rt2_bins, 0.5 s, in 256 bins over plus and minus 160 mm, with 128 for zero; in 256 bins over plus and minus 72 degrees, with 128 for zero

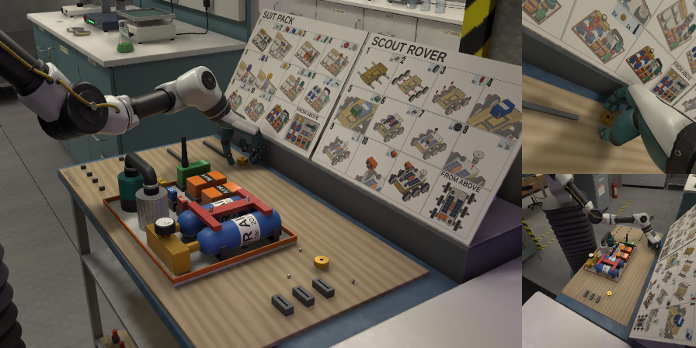R 533 -512 5, -1 0 -100, 57 -82 0, 38, tips 15 20 124, 24 73 125, 7 73 125, -10 40 66, -21 40 59. Base. Camera -651 -919 535, 87 26 -42, 29 -96 0

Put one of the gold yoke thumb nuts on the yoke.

0 128 128 128 128 128 128 191 128 132 128 128 122 128 128 120 128 128 128 128 128 128 128 128 128 128
